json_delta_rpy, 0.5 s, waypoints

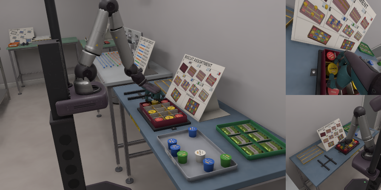R 422 -20 894, 4 5 -100, 88 -47 2, 22, tips 17 21 107, 17 71 108, 6 44 64, -10 42 57, -22 42 52. Base. Camera -22 -1389 1460, 25 91 -34, 95 -29 -7

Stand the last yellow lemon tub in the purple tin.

{"arm": {"position": {"x": -0.5, "y": 0.1, "z": -8.0}, "rotation": {"roll": 0.1, "pitch": -0.1, "yaw": 0.0}, "grip": 0.07, "thumb": {"thumb_x": -0.6, "thumb_y": 3.0, "thumb_z": -1.2}, "index": {"index_x": 0.3, "index_y": -3.9, "index_z": -1.2}, "middle": {"middle_x": 0.0, "middle_y": 0.0, "middle_z": -0.1}, "ring": {"ring_x": -0.2, "ring_y": 0.2, "ring_z": -0.1}, "little": {"little_x": 0.3, "little_y": 0.0, "little_z": -0.2}}}
